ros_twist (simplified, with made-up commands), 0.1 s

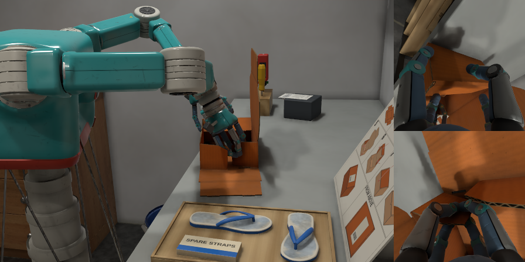R 530 -56 41, 41 -23 -88, -20 92 -33, 1, tips 0 -7 122, 7 0 122, 0 7 123, -7 0 122. L 503 167 78, 44 -22 -87, 38 92 -4, 67, tips 0 23 123, 58 0 127, 0 -57 123, -60 0 123. Base. Camera 310 -1129 447, 10 95 -30, 99 -12 -4

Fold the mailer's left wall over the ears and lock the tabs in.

right_twist: {linear: {x: 0.000, y: 0.000, z: 0.000}, angular: {x: 0.00, y: 0.00, z: 0.00}}
right_gripper: {position: 0.000}
right_thumb: {thumb_x: 0.000, thumb_y: 0.000, thumb_z: 0.000}
right_index: {index_x: 0.000, index_y: 0.000, index_z: 0.000}
right_middle: {middle_x: 0.000, middle_y: 0.000, middle_z: 0.000}
right_ring: {ring_x: 0.000, ring_y: 0.000, ring_z: 0.000}
left_twist: {linear: {x: 0.024, y: -0.028, z: -0.001}, angular: {x: 0.60, y: -0.07, z: -0.87}}
left_gripper: {position: 0.070}
left_thumb: {thumb_x: 0.000, thumb_y: 0.014, thumb_z: 0.000}
left_index: {index_x: 0.019, index_y: 0.000, index_z: 0.003}
left_middle: {middle_x: 0.000, middle_y: -0.019, middle_z: -0.001}
left_ring: {ring_x: -0.019, ring_y: 0.000, ring_z: 0.000}
cmd_vel: {linear: {x: 0.000, y: 0.000}, angular: {z: 0.00}}
